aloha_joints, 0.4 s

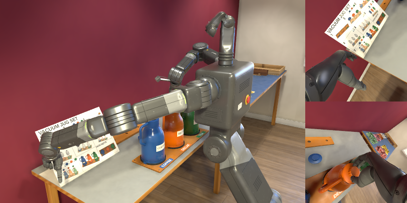R joints 105 32 -109 128 75 -106 151, 364 -165 289, 0 -1 -100, 55 -84 1, 28, tips 13 24 124, 24 67 125, 6 68 125, -10 43 56, -22 42 51. L joints 82 68 -110 51 145 -48 -72, 485 573 163, 0 0 -100, -86 51 0, 92, tips 15 6 125, 23 -101 125, 6 -100 125, -10 -41 66, -21 -39 59. Torso joints 362. Base. Camera -410 1107 811, 56 -76 -33, -81 -58 -2
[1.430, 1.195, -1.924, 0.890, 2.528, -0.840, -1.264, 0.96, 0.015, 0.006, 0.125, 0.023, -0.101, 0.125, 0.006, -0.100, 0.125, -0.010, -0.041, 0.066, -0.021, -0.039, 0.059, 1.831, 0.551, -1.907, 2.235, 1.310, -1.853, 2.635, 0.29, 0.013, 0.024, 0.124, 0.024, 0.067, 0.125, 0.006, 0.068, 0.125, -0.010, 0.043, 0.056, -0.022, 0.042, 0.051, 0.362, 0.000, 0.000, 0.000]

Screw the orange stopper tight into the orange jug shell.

[1.431, 1.195, -1.925, 0.891, 2.527, -0.841, -1.262, 0.96, 0.015, 0.007, 0.124, 0.023, -0.100, 0.126, 0.006, -0.101, 0.125, -0.010, -0.041, 0.065, -0.021, -0.040, 0.059, 1.828, 0.542, -1.907, 2.216, 1.337, -1.863, 2.675, 0.14, 0.020, 0.065, 0.106, 0.021, 0.046, 0.117, 0.005, 0.047, 0.116, -0.010, 0.044, 0.055, -0.021, 0.042, 0.050, 0.362, 0.000, 0.000, 0.000]
